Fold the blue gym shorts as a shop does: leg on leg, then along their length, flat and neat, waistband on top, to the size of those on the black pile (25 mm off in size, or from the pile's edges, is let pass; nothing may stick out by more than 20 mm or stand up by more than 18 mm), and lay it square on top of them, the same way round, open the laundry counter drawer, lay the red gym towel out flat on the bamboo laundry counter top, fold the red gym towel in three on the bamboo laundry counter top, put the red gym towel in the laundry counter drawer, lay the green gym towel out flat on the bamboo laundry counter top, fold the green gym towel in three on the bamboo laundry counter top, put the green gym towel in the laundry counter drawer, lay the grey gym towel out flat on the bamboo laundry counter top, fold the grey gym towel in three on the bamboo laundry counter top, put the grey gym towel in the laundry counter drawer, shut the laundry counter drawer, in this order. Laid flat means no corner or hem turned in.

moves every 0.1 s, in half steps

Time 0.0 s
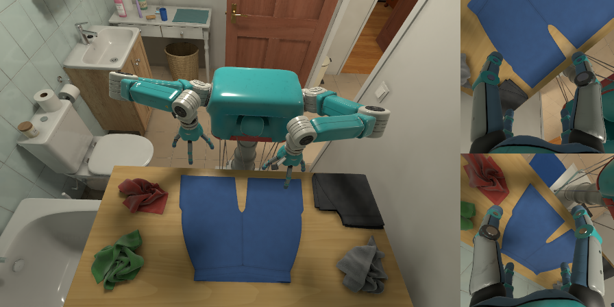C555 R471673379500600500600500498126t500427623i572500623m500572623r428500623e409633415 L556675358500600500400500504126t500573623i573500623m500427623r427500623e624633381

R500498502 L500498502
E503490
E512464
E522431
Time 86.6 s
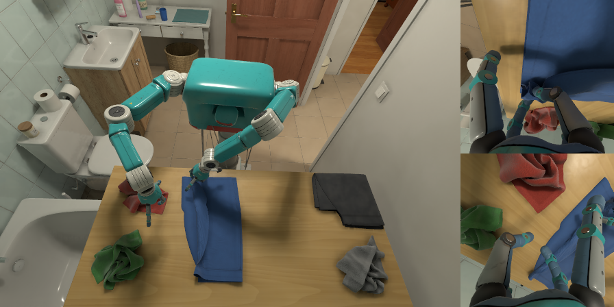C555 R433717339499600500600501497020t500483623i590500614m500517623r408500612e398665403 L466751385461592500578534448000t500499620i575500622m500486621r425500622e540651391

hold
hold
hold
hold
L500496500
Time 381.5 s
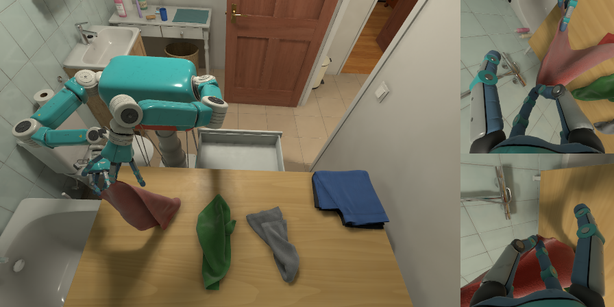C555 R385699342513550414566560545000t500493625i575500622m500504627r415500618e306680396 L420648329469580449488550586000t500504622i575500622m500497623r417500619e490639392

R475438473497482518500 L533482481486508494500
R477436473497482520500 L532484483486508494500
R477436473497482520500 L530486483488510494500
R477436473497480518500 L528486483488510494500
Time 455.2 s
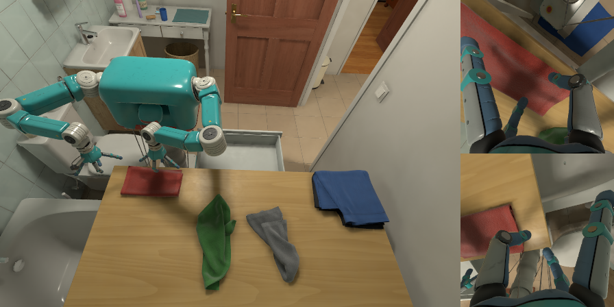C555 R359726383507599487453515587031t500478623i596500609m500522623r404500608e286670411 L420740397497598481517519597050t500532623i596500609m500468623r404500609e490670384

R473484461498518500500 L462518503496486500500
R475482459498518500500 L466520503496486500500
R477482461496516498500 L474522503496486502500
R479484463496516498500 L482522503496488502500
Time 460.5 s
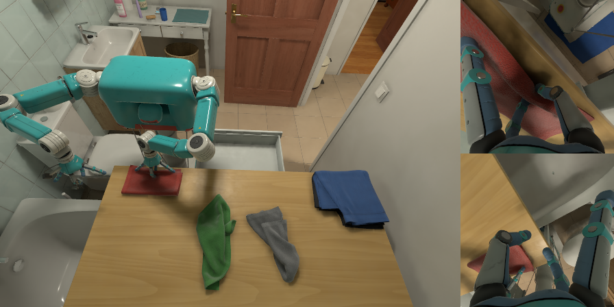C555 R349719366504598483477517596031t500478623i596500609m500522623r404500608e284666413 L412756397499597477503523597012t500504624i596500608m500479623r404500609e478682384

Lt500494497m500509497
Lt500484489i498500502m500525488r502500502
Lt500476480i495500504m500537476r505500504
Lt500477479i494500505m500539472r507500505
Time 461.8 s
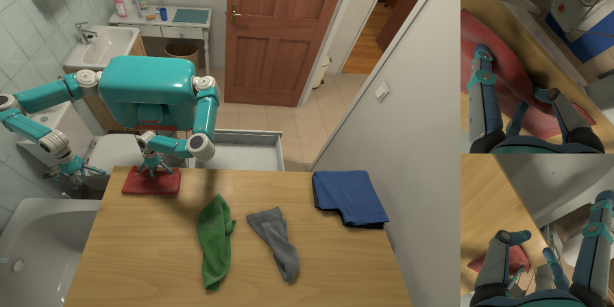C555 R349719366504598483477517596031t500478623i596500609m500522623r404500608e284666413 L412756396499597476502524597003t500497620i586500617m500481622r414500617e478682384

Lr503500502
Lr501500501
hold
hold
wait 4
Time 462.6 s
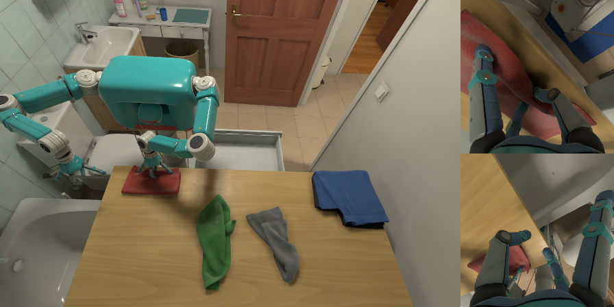C555 R349719366504598483477517596031t500478623i596500609m500522623r404500608e284666413 L412756396499597476502524597003t500497620i586500617m500481622r414500617e478682384

L502498502504500500500
L502488502506500500500
L500480500506500500500
L500474496506500500500i497500502m500536474
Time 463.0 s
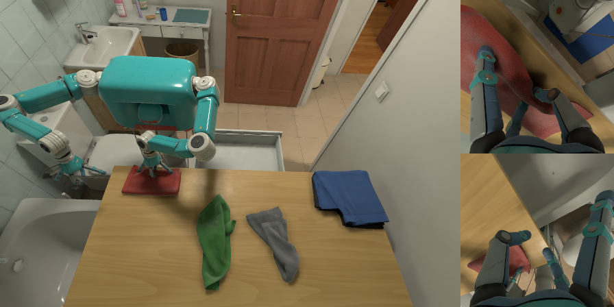C555 R349719366504598483477517596031t500478623i596500609m500522623r404500608e284666413 L412754396499598479503521598003t500498620i583500619m500481622r415500618e479680384

L500470494506500500500i498500501
L500468494
L500468492504500498500
L500468492i499500501
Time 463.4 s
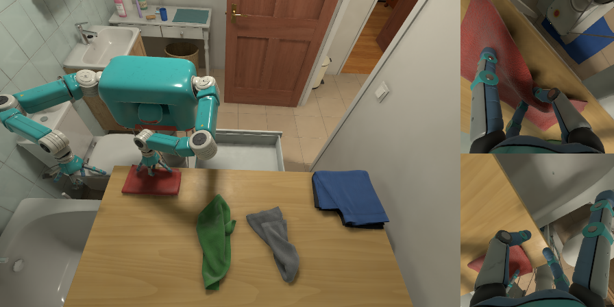C555 R349719366504598483477517596031t500478623i596500609m500522623r404500608e284666413 L412748394500599483503517598003t500498621i581500620m500481622r415500618e480676384

L500470490504500500500i498500501
L502472488i499500500
L502472486504500500500i502500499
L502474488i500500499
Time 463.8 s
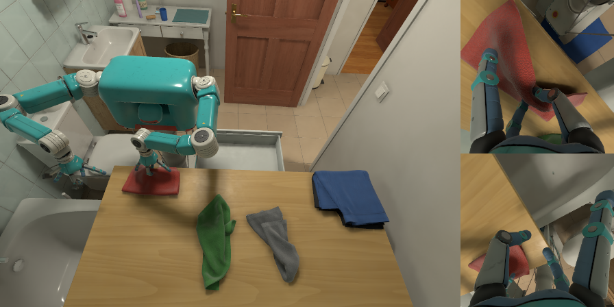C555 R349719366504598483477517596031t500478623i596500609m500522623r404500608e284666413 L413742391500599486503514599003t500498621i580500620m500481622r415500618e482673384

L500476488502500500500i499500500
L500480490i499500500
L502488494i497500501
Li496500502
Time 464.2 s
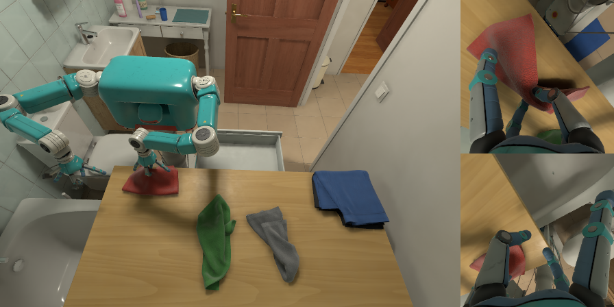C555 R349719366504598483477517596031t500478623i596500609m500522623r404500608e284666413 L413738389500599487503513599003t500498621i579500620m500481622r415500618e483670384

hold
hold
hold
L500484496502500500500
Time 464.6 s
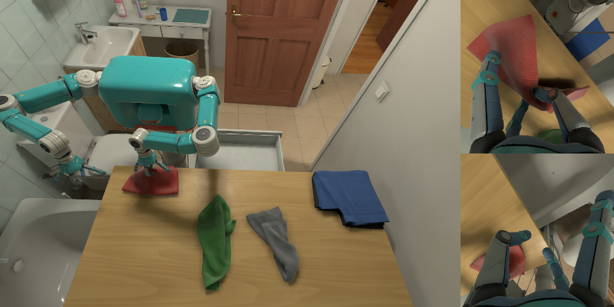C555 R349719366504598483477517596031t500478623i596500609m500522623r404500608e284666413 L413738389500599487503513599003t500498621i575500622m500481622r415500618e483670384

L500472492
L502466488502500502500
L504464488
L504464490502500500500
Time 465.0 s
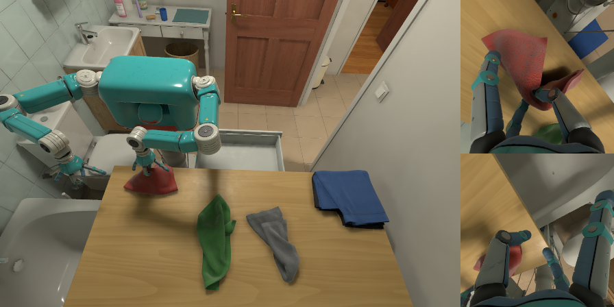C555 R349719366504598483477517596031t500478623i596500609m500522623r404500608e284666413 L413731386499599488503512599003t500498621i575500622m500482622r415500618e485667384

L504464492
L506462492502500500500
L508462492504500500500
L508464494
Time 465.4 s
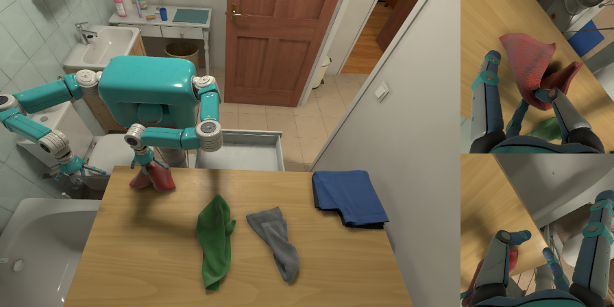C555 R349719366504598483477517596031t500478623i596500609m500522623r404500608e284666413 L415723384500600491503509600003t500498621i575500622m500482622r415500618e487663385

L508464498502500500500
L512464500502500500500
L518464501502500500500
L524462503
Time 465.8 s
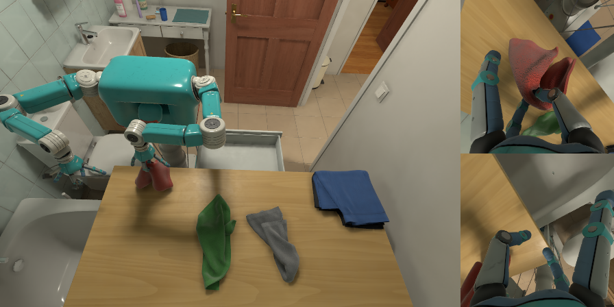C555 R349719366504598483477517596031t500478623i596500609m500522623r404500608e284666413 L417717384499600492503508600003t500498621i575500622m500482622r415500618e490659385

L528462505502498500500
L534462507504500500500
L538464509
L542468509502500500500
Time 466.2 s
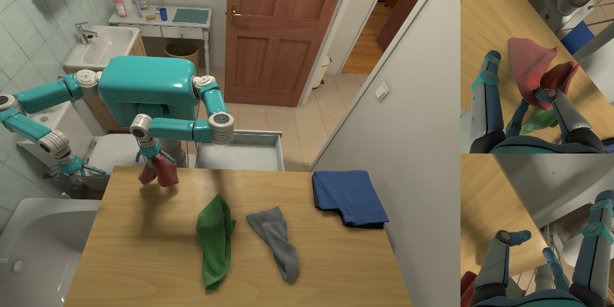C555 R349719366504598483477517596031t500478623i596500609m500522623r404500608e284666413 L425708385499600494503506600003t500498621i575500622m500482622r415500618e497655387

L544474511
L542482511502500500500
L542490511
L544494511502500500500
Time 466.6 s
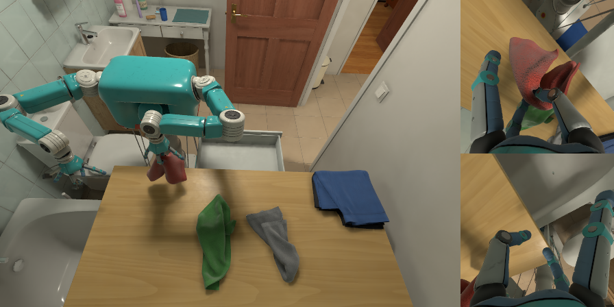C555 R349719366504598483477517596031t500478623i596500609m500522623r404500608e284666413 L435706387499600495503505600003t500498621i575500622m500482622r415500618e507654391

L544494511
L546496513502500498500
L546496515504500498500
L548496517
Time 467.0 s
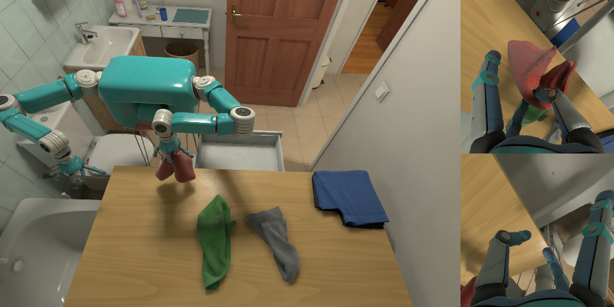C555 R349719366504598483477517596031t500478623i596500609m500522623r404500608e284666413 L445705389500600497503503600003t500498621i575500622m500482622r415500618e517654395

L550496517
L550494517e549494535
L550496517502498500500e549490539
L550496517e547496539
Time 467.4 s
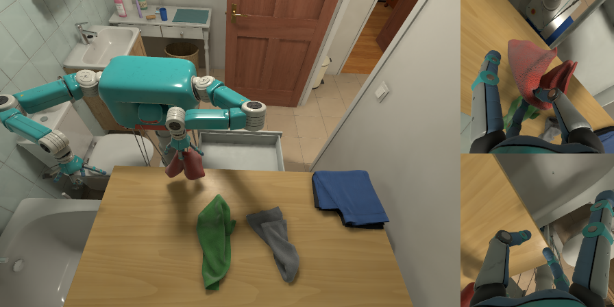C555 R349719366504598483477517596031t500478623i596500609m500522623r404500608e284666413 L457705392500600498502502600003t500498621i575500622m500482622r415500618e528653403

L553496519502500500500e545502541
L553498519e549500547
L553496519502500500500
L551496519
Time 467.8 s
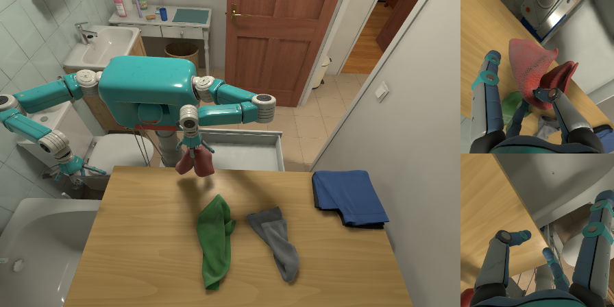C555 R349719366504598483477517596031t500478623i596500609m500522623r404500608e284666413 L468705396499600499503501600003t500498621i575500622m500482622r415500618e538653413

L551498521502500498500
L553496519
L551496519502500500500
L551498519
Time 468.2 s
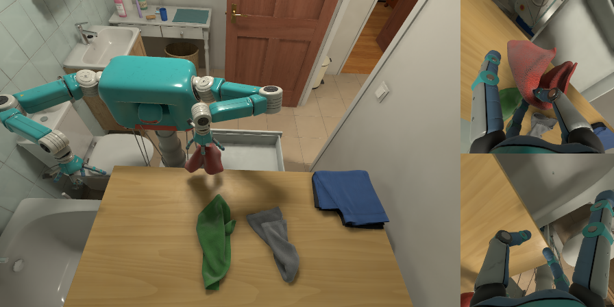C555 R349719366504598483477517596031t500478623i596500609m500522623r404500608e284666413 L479705400500600500503500600003t500498621i575500622m500482622r415500618e546652425

L549498519
L546496517
L547498519
L547500519
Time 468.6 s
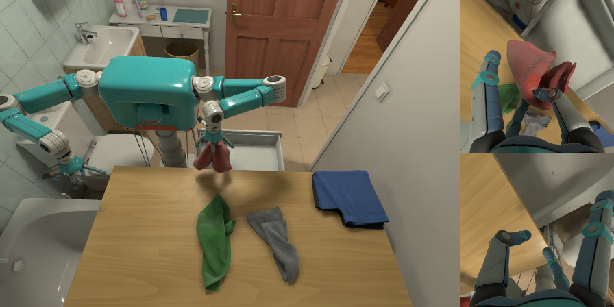C555 R349719366504598483477517596031t500478623i596500609m500522623r404500608e284666413 L490705404500600500503500600003t500498621i575500622m500482622r415500618e552651439

L547500519
L547500519
L545500519
L542500517
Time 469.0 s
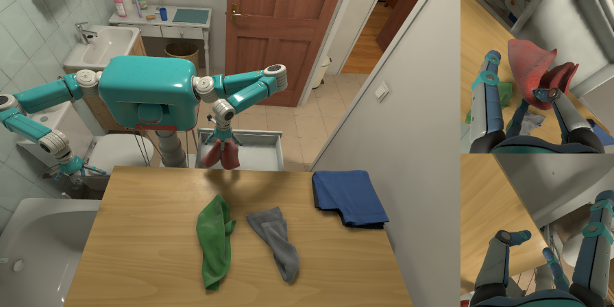C555 R349719366504598483477517596031t500478623i596500609m500522623r404500608e284666413 L500705407500600500503500600003t500498621i575500622m500482622r415500618e554648454

L542502517
L542502517
L543502519
L541502519
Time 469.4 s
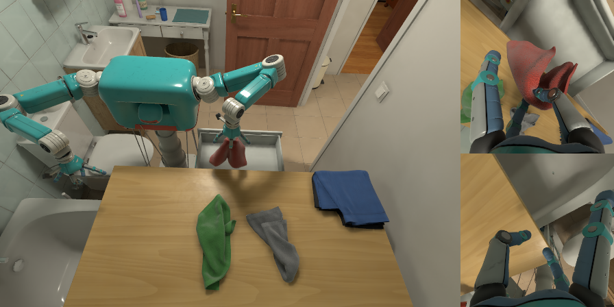C555 R349719366504598483477517596031t500478623i596500609m500522623r404500608e284666413 L509707411500600500503500600003t500498621i575500622m500482622r415500618e553645467

L538502517
L538502515e493498542
L538502515
L536502515
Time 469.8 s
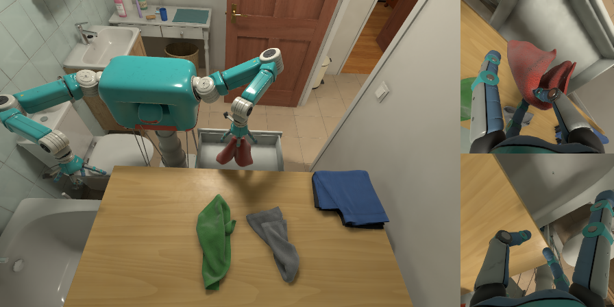C555 R349719366504598483477517596031t500478623i596500609m500522623r404500608e284666413 L518708414500600500503500600003t500498621i575500622m500482622r415500618e551644477

L533502517
L533502517
L532502515
L530502513
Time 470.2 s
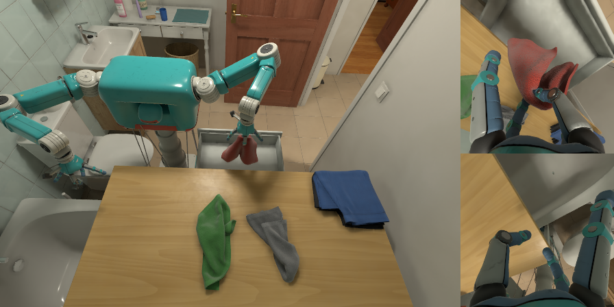C555 R349719366504598483477517596031t500478623i596500609m500522623r404500608e284666413 L525709417500600500503500600003t500498621i575500622m500482622r415500618e549643484

L528502513
L526502513
L524502511
L514500508
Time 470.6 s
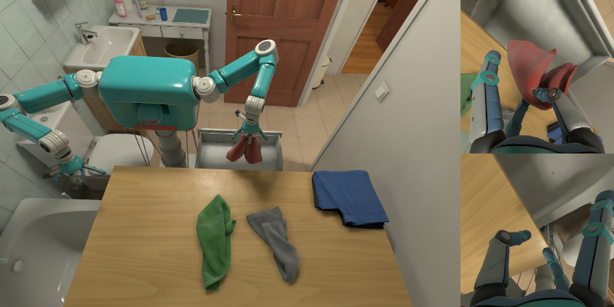C555 R349719366504598483477517596031t500478623i596500609m500522623r404500608e284666413 L530710420500600500503500600003t500498621i575500622m500482622r415500618e547642489

L504498504
hold
hold
hold
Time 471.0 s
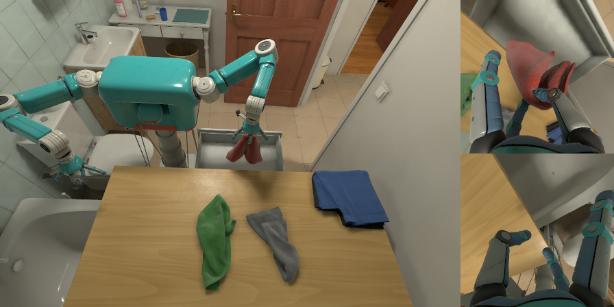C555 R349719366504598483477517596031t500478623i596500609m500522623r404500608e284666413 L530710420500600500503500600003t500498621i575500622m500482622r415500618e547642489

E506499
E526497
E557494
E590491
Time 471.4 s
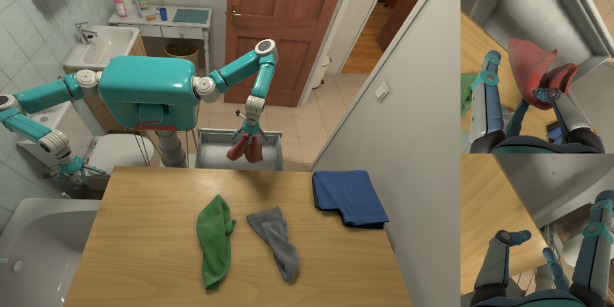C555 R349719366504598483477517596031t500478623i596500609m500522623r404500608e284666413 L530710420500600500503500600003t500498621i575500622m500482622r415500618e547642489

E618489
E635487
E640487
E630488
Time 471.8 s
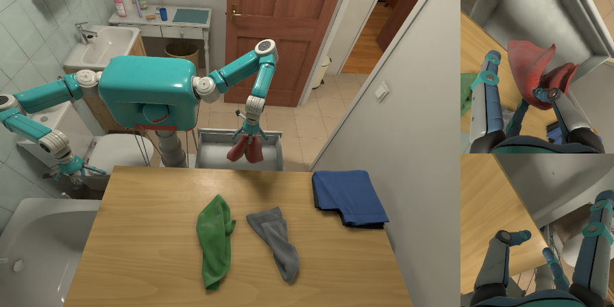C555 R349719366504598483477517596031t500478623i596500609m500522623r404500608e284666413 L530710420500600500503500600003t500498621i575500622m500482622r415500618e547642489

E608490
E575493
hold
hold
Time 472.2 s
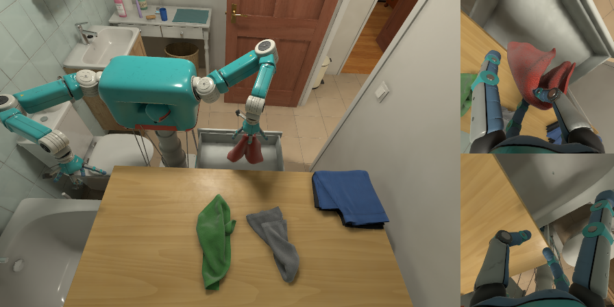C555 R349719366504598483477517596031t500478623i596500609m500522623r404500608e284666413 L530710420500600500503500600003t500498621i575500622m500482622r415500618e547642489

hold
hold
hold
hold
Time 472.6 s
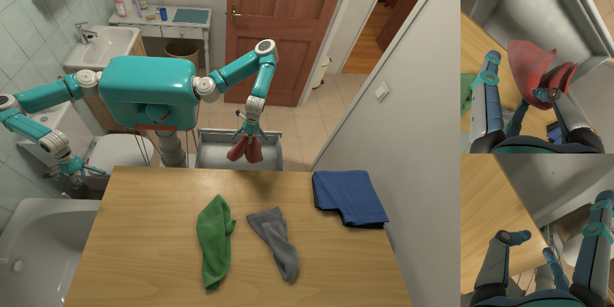C555 R349719366504598483477517596031t500478623i596500609m500522623r404500608e284666413 L530710420500600500503500600003t500498621i575500622m500482622r415500618e547642489

hold
hold
hold
hold
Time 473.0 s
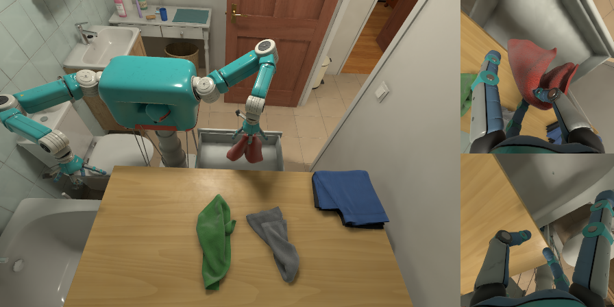C555 R349719366504598483477517596031t500478623i596500609m500522623r404500608e284666413 L530710420500600500503500600003t500498621i575500622m500482622r415500618e547642489

hold
hold
hold
hold
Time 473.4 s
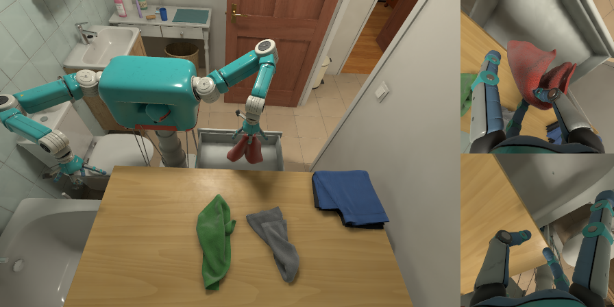C555 R349719366504598483477517596031t500478623i596500609m500522623r404500608e284666413 L530710420500600500503500600003t500498621i575500622m500482622r415500618e547642489

hold
hold
hold
hold
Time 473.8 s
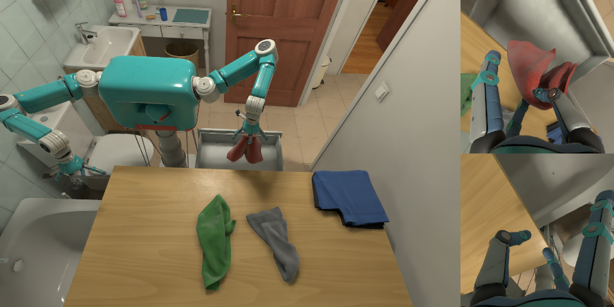C555 R349719366504598483477517596031t500478623i596500609m500522623r404500608e284666413 L530710420500600500503500600003t500498621i575500622m500482622r415500618e547642489

hold
hold
hold
hold
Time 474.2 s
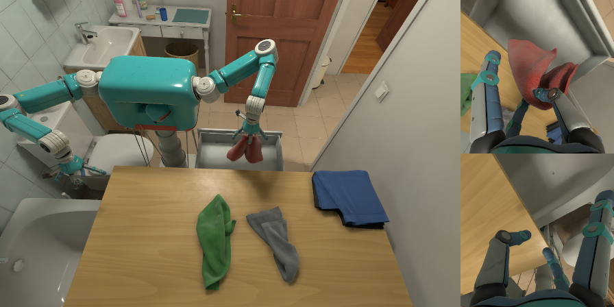C555 R349719366504598483477517596031t500478623i596500609m500522623r404500608e284666413 L530710420500600500503500600003t500498621i575500622m500482622r415500618e547642489

hold
hold
hold
hold
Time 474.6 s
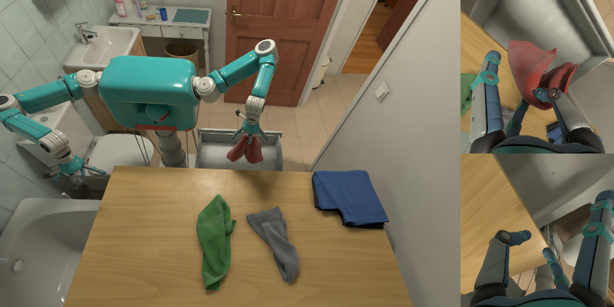C555 R349719366504598483477517596031t500478623i596500609m500522623r404500608e284666413 L530710420500600500503500600003t500498621i575500622m500482622r415500618e547642489

hold
hold
hold
hold
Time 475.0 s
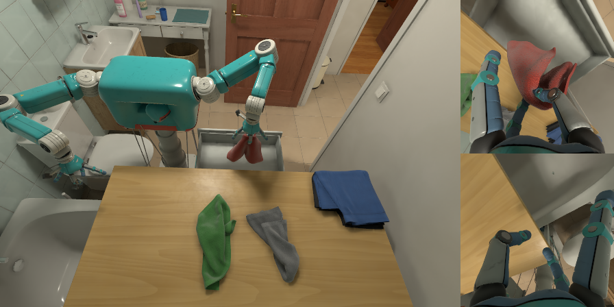C555 R349719366504598483477517596031t500478623i596500609m500522623r404500608e284666413 L530710420500600500503500600003t500498621i575500622m500482622r415500618e547642489

hold
hold
hold
hold
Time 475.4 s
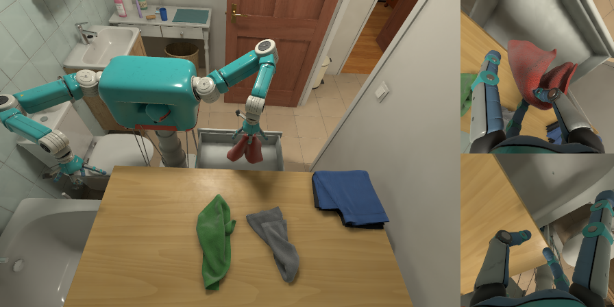C555 R349719366504598483477517596031t500478623i596500609m500522623r404500608e284666413 L530710420500600500503500600003t500498621i575500622m500482622r415500618e547642489

L502506503
L503516505
L501520506
L501522506
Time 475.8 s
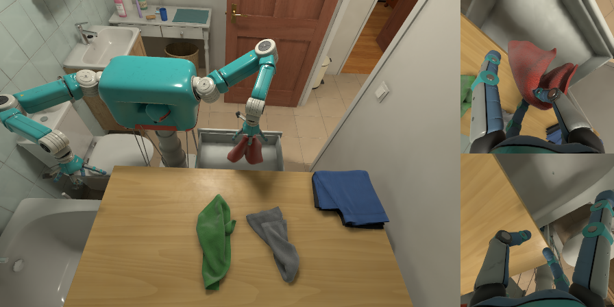C555 R349719366504598483477517596031t500478623i596500609m500522623r404500608e284666413 L531714420500600500503500600003t500498621i575500622m500482622r415500618e547641489

L502524508
L502524508
L502526508
L501528506
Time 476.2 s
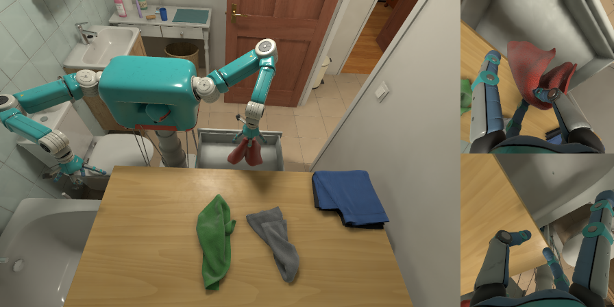C555 R349719366504598483477517596031t500478623i596500609m500522623r404500608e284666413 L531720422500600500503500600003t500498621i575500622m500482622r415500618e547641489

L502528503
L503530505
L501532506
L502532503
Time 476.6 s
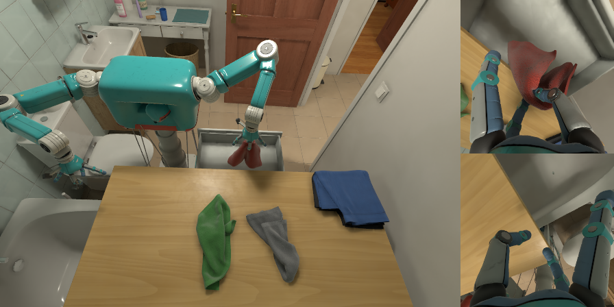C555 R349719366504598483477517596031t500478623i596500609m500522623r404500608e284666413 L532727423499600500503500600003t500498621i575500622m500482622r415500618e547641486

L503532501
L502534499
L501534502
L500534500499502498500
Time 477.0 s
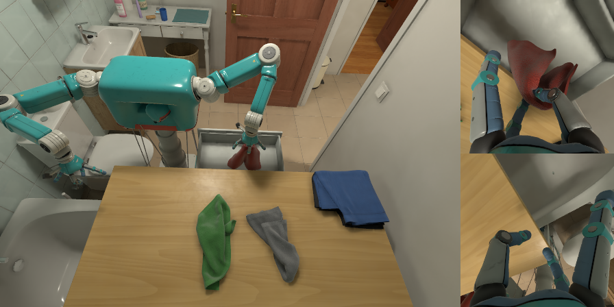C555 R349719366504598483477517596031t500478623i596500609m500522623r404500608e284666413 L532735423500600500503500600003t500498621i575500622m500482622r415500618e549642482

L502536499
L502536499500500500500
L502536499
L502536499
